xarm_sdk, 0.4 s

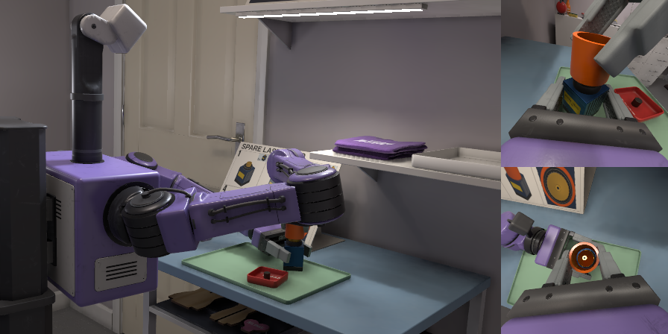R 570 -95 122, 50 31 -81, 53 -85 0, 48. L 570 -105 46, 6 -98 -20, -100 -6 0, 70. Base. Camera -434 -1113 499, 63 76 -16, 77 -63 5
right.set_servo_cartesian([570.4, -94.9, 121.5, -179.9, -35.8, 31.6])
right.set_gripper_position(435)
left.set_servo_cartesian([570.3, -104.8, 46.4, -178.9, -78.6, -87.6])
left.set_gripper_position(633)
base.move(0.0, 0.0, 0.0)

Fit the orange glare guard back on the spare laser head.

right.set_servo_cartesian([570.5, -95.5, 110.1, -180.2, -36.1, 31.8])
right.set_gripper_position(344)
left.set_servo_cartesian([570.6, -105.0, 46.2, -179.2, -78.5, -87.3])
left.set_gripper_position(546)
